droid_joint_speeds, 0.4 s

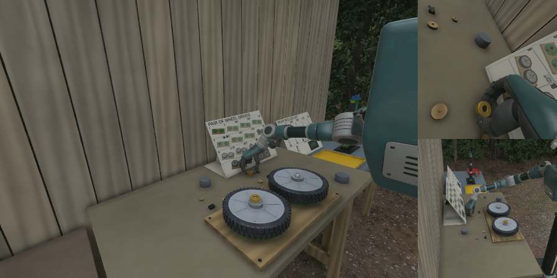R joints 47 36 -46 50 86 -54 -57, 651 -265 23, 0 0 -100, 67 74 0, 26, tips 16 25 124, 24 67 125, 6 66 126, -10 41 63, -21 40 57. Torso joints 777. Base. Camera 23 437 501, 77 -56 -31, -60 -80 -5

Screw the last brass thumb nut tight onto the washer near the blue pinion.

[0.00, 0.41, -0.02, 0.69, 0.26, -0.48, -0.20, 0.89, 0.001, 0.012, -0.005, -0.001, -0.010, -0.002, 0.000, -0.008, -0.005, 0.000, 0.000, -0.007, 0.001, 0.001, -0.006, -0.001, 0.000, 0.000, 0.000]
